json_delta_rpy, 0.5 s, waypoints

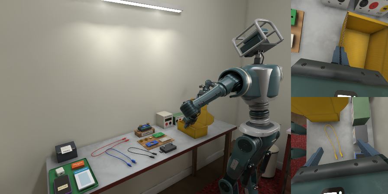R 528 -87 194, -11 54 -83, 98 18 -1, 110. L 404 249 66, 50 -3 -87, -6 -100 0, 3. Base. Camera -511 1169 629, 84 -49 -23, -52 -86 -4

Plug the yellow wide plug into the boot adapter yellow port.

{"left": {"position": {"x": -5.9, "y": 0.8, "z": 0.4}, "rotation": {"roll": 0.1, "pitch": 0.0, "yaw": -12.7}, "grip": 0.00}}
